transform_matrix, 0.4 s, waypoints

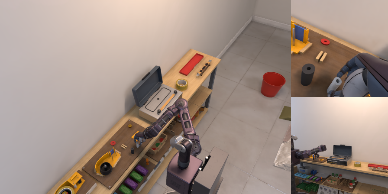R 455 -98 836, 4 29 -95, 99 -16 0, 18, tips 13 18 104, 13 61 105, 5 36 63, -8 34 55, -18 33 50. Base. Camera -229 707 2390, 41 -56 -72, -82 -57 -3
matrix: 0.149 0.988 0.043 0.455 0.943 -0.155 0.295 -0.098 0.298 -0.003 -0.955 0.836; gripper: 0.018; thumb: 0.013 0.018 0.104; index: 0.013 0.061 0.105; middle: 0.005 0.036 0.063; ring: -0.008 0.034 0.055; little: -0.018 0.033 0.050
base: 0.000 0.000 0.000

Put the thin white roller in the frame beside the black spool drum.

matrix: 0.147 0.988 0.050 0.455 0.945 -0.155 0.288 -0.098 0.292 0.005 -0.956 0.836; gripper: 0.011; thumb: 0.013 0.023 0.104; index: 0.013 0.057 0.105; middle: 0.005 0.037 0.063; little: -0.018 0.033 0.049
base: 0.000 0.001 0.000
